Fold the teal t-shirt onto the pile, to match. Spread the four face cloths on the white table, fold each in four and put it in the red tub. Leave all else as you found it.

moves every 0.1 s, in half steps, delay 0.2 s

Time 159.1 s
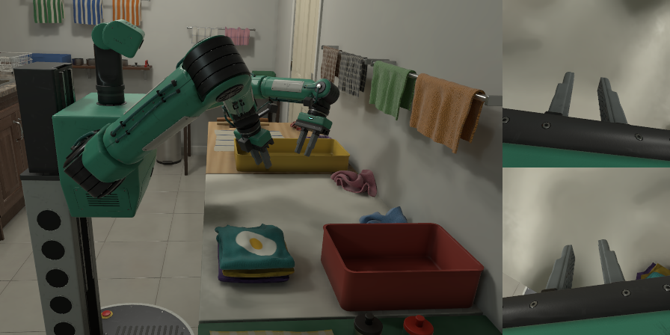C520 R514611550533589532570500429030e486528446 L544611580467588467429500571030e486568652

hold
hold
hold
hold
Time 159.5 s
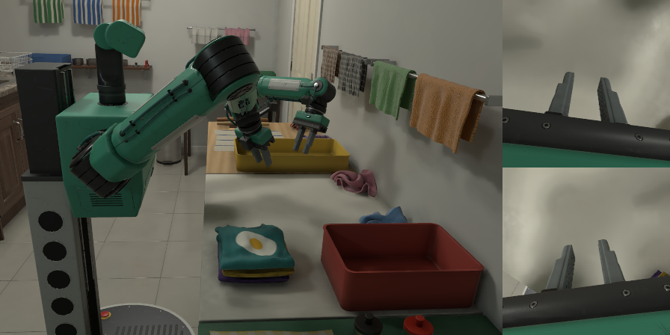C520 R514611552533589533571500430030e488528448 L543611582468589467428500570030e484568653

hold
R507498496499496496540 L498496501499496498540
R517496490500490494500 L497494503498490493500
R527494484499482489500 L497494505494484490500
R534492482497478487500 L497494505493480488500
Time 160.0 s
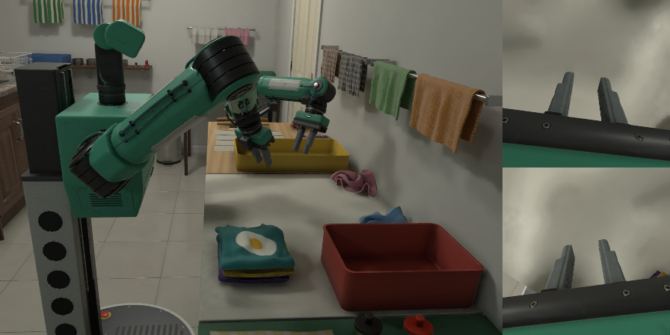C520 R515611551534588533573498432051e488529446 L544611582469589465427502568051e483568655

R538490479498476485500 L496492507493476488500
R541490477498474483500 L498488510493474486500
R541490477496472483500 L498488510491474485500
R540488479496474483500e499520471 L498488508491474485500
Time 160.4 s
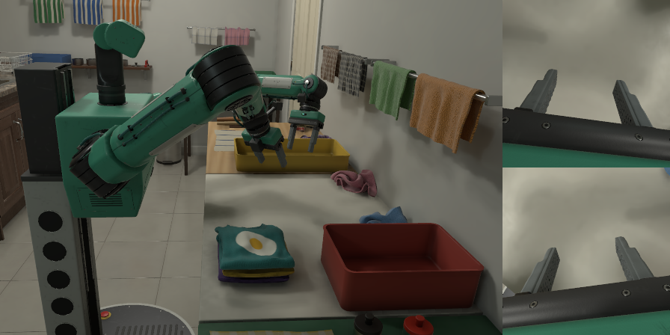C520 R523609547536585538583490444070e489533439 L543610584483589458418511556070e477568664

R540486481496474483500e499520473 L498488510492474483500
R538486481498474483500e501524471 L498486508492474483500
R538488481498472483500e501526471 L498486508491474485500
R537486483496472483500e502526476 L499486506491474485500
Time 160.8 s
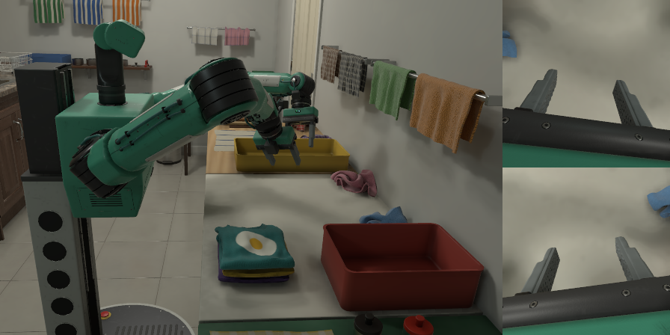C520 R532607543538582543590478463070e488538432 L543607586503587451411524538070e469568672

R537486485496474483500e503528478 L500488506491474485500
R535486486498474483500e505528481 L500486508491476485500
R532486488498472483500 L499486506491476485500
R532484489496472483500 L499484506493474486500
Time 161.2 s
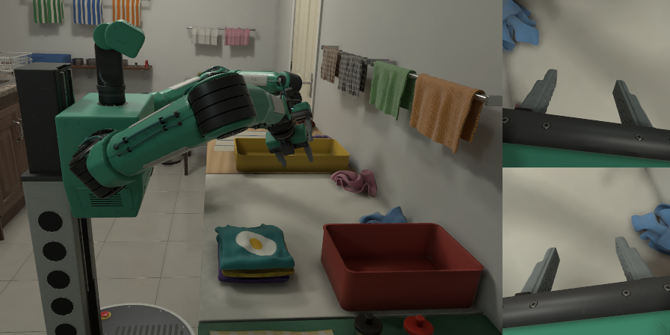C520 R540605540539578549592466482070e488543427 L544605587522583448408535518070e461568678

R531486491496474483500 L499484504493474486500
R531484493499476481500 L501484504492476483500e474488514
R528484495499480479500 L501486504495480480500e476490513
R526482496500486475500 L503482505498488477500e480500513
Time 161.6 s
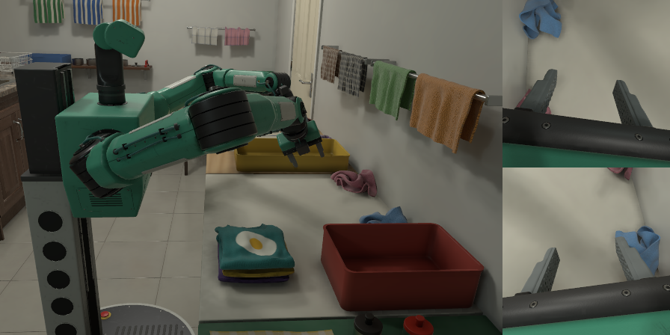C520 R547602538537575555589455501070e489549423 L544602589540577450411546499070e455566682

R525482498501492471500 L505482503499496471500e482504512
R525482498504498468500 L509480504502500469500
R523480498504500468500 L513478505502500468500
R521478499504500468500 L517478504502500468500
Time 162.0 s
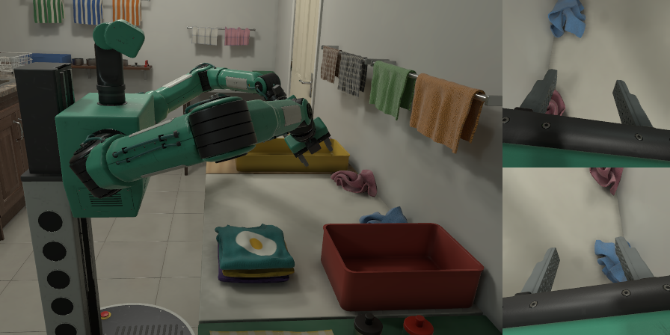C520 R554599537546567559578439509070e488550421 L546599590557567452422562492070e451566685

R521476499504498468500e501506496 L520480503502502468500
R521478499504498468500e504516493 L522476503502502468500
R521478499506500468500e508528492 L524476504502500468500
R521476499506500468500 L524476504502500468500
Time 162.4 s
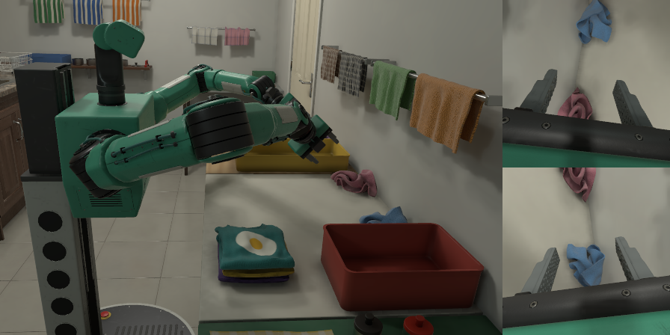C520 R559594537559553561562422508070e488551420 L550595591571552453438578494070e449569687

R519474499504498468500 L526474504502502468500
R519474499504498468500 L526476504504502468500
R519474499505500466500 L526476504502500468500
R519476499505500466500 L526476504502500468500
